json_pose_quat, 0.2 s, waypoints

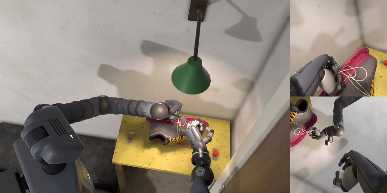R 595 -104 491, 93 34 -12, -35 94 0, 7, tips 17 31 106, 18 63 108, 7 44 74, -10 40 66, -21 39 60. L 621 91 226, 13 -10 -99, -85 -52 -5, 8, tips 17 -31 106, 18 -64 108, 6 -44 75, -10 -40 66, -21 -39 59. Base. Camera 119 -448 1487, 28 47 -83, 87 -50 1
{"right": {"position": [0.595, -0.104, 0.491], "rotation": [0.652, -0.132, 0.738, 0.117], "gripper": 0.007, "thumb": [0.017, 0.031, 0.106], "index": [0.018, 0.063, 0.108], "middle": [0.007, 0.044, 0.074], "ring": [-0.010, 0.040, 0.066], "little": [-0.021, 0.039, 0.060]}, "left": {"position": [0.621, 0.091, 0.226], "rotation": [0.014, 0.868, -0.490, 0.081], "gripper": 0.008, "thumb": [0.017, -0.031, 0.106], "index": [0.018, -0.064, 0.108], "middle": [0.006, -0.044, 0.075], "ring": [-0.010, -0.040, 0.066], "little": [-0.021, -0.039, 0.059]}, "base": [0.000, 0.000, 0.000]}

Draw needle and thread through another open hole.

{"right": {"index": [0.017, 0.063, 0.108]}, "left": {"position": [0.622, 0.090, 0.222], "gripper": 0.009, "index": [0.018, -0.065, 0.109]}}
